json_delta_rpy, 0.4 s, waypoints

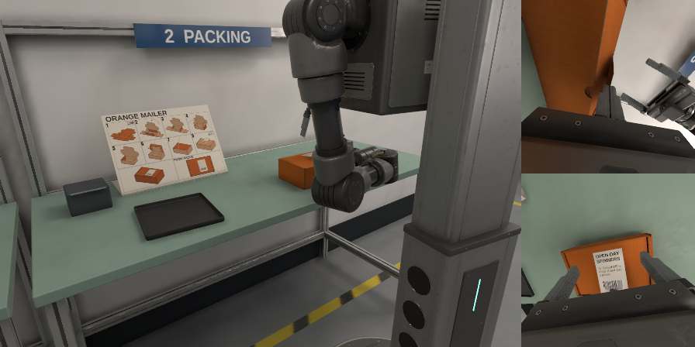R 543 -36 160, 13 20 -97, 18 -97 -18, 109. L 441 -33 99, 99 -1 -17, 17 3 98, 0. Base. Camera -543 632 434, 88 -35 -32, -38 -92 -3

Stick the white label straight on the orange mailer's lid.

{"right": {"position": {"x": -0.1, "y": -0.7, "z": 0.1}}, "left": {"position": {"x": -0.7, "y": -0.6, "z": -3.1}, "rotation": {"roll": 0.0, "pitch": 0.1, "yaw": -0.1}}, "base": {"forward": -0.1, "left": 0.0, "turn_left": 0.0}}
